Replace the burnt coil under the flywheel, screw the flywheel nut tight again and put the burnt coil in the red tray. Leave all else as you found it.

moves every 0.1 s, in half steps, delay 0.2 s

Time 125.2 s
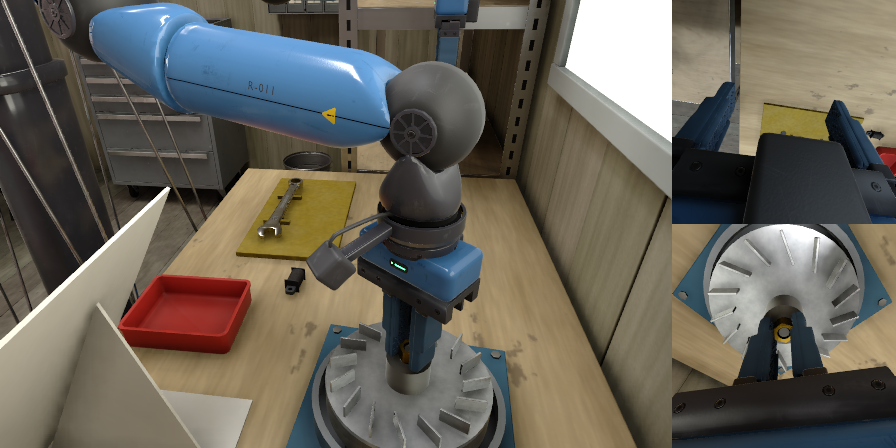C531 R517581325500600500431500572018e447506361 L549544457500600500484500401094e473503477

R498500501500596500500
R498500501500604500500
R498500501500604500500
R498500501500604500500
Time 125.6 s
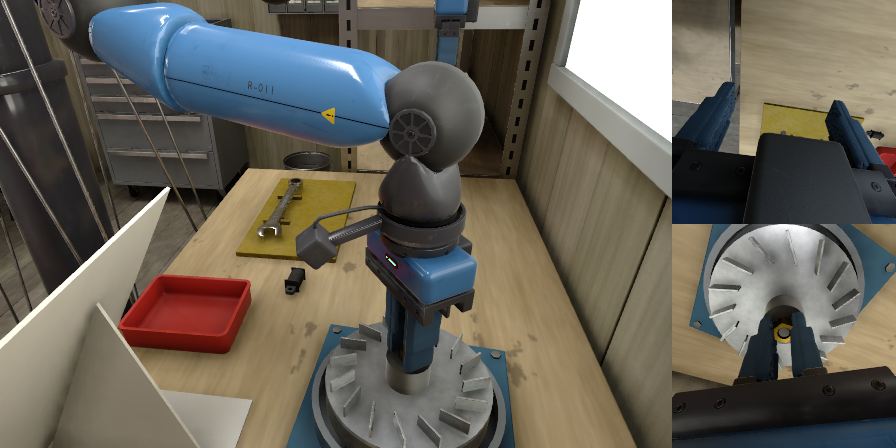C531 R517581325500600500477500597018e447506361 L549544457500600500484500401094e473503477

R498500501500606500500
R498500501500606500500
R498500501500604500500
R498500501500604500500
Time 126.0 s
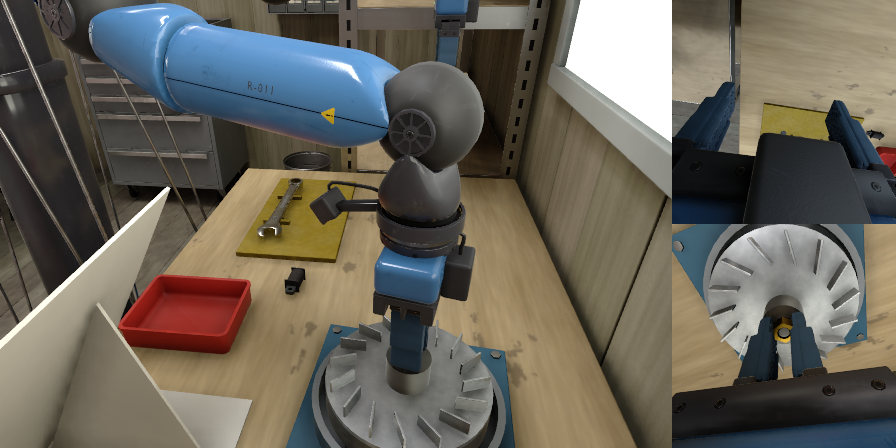C531 R517581325500600500554500584018e447506361 L549544457500600500484500401094e473503477

R498500501500606500500
R498500501500606500500
R498500501500604500500
R498500501500604500500
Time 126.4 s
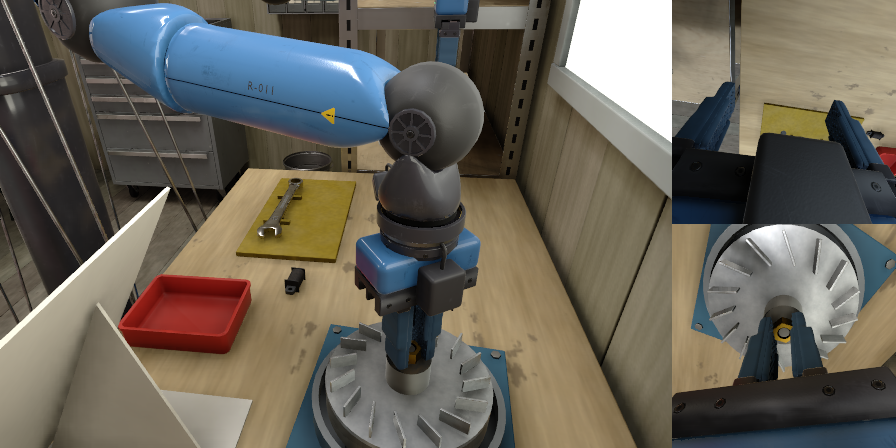C531 R517582325500600500598500520018e447506361 L549544457500600500484500401094e473503477

R498500501500606500500
R498500501500606500500
R498500501500580500500
R498500501500538500500
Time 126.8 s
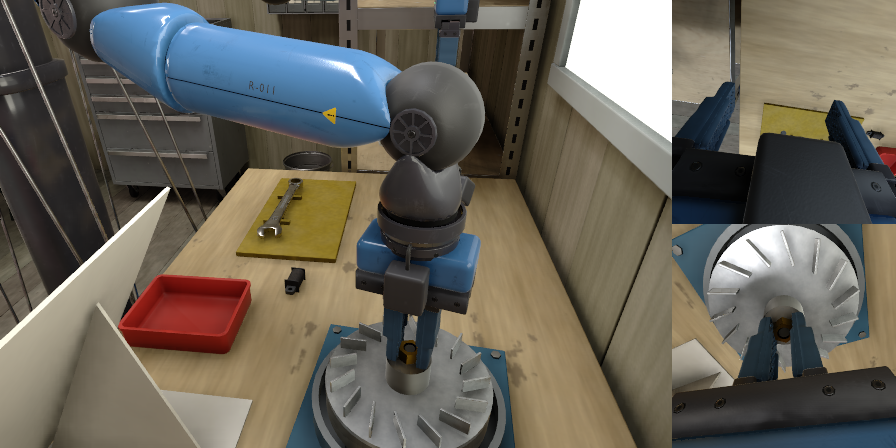C531 R517582325500600500583500444018e447506361 L549544457500600500484500401094e473503477

hold
hold
R496500501500502500510
hold
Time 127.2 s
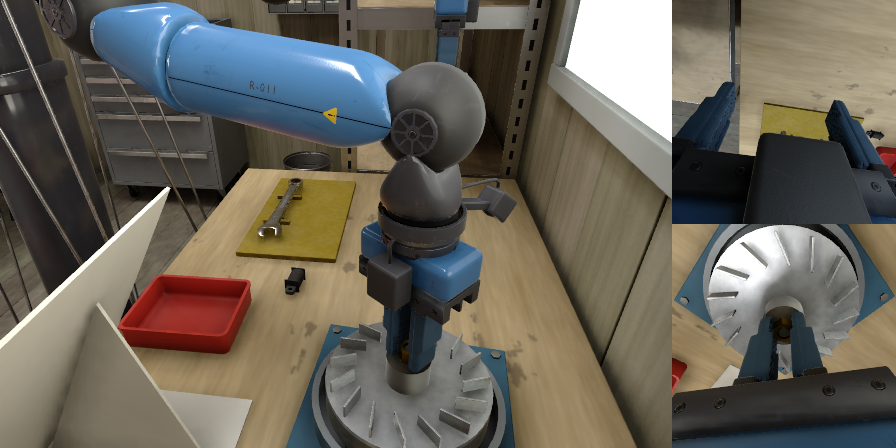C531 R517582325500600500565500424018e448506361 L549544457500600500484500401094e473503477

hold
hold
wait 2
R502496499
R502484499
